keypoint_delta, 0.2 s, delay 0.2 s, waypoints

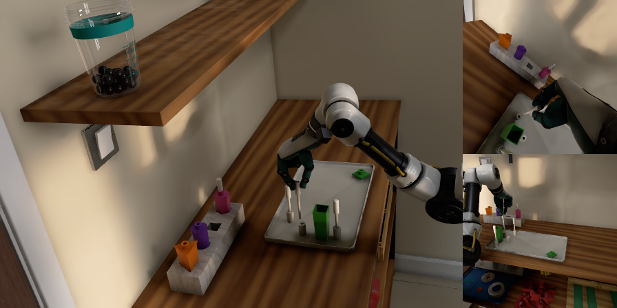R 72 604 977, 0 100 -1, -95 0 32, 6, tips 15 33 124, 24 54 126, 6 55 125, -10 41 64, -21 39 58. Base. Camera 758, -6 46 89, 99 14 0

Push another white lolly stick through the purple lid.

R465492490495500503507500499t501503500i500499499m500499500r500500500l500500500 B500501500
